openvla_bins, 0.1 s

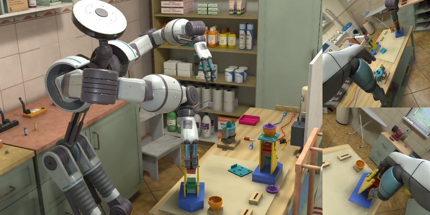R 121 206 1718, 7 94 33, -10 33 -94, 46, tips 22 24 153, 30 91 154, 6 91 154. L 210 -161 2241, 4 95 32, -39 -28 88, 119, tips 22 14 152, 30 -130 154, 6 -130 154. Camera 1784, -4 -94 -33

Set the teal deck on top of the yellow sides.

128 118 125 128 128 128 102 128 129 128 128 128 128 128 127 128 128 128 128 128 128 128 255 128 128 128 128 128 128 128 128 128
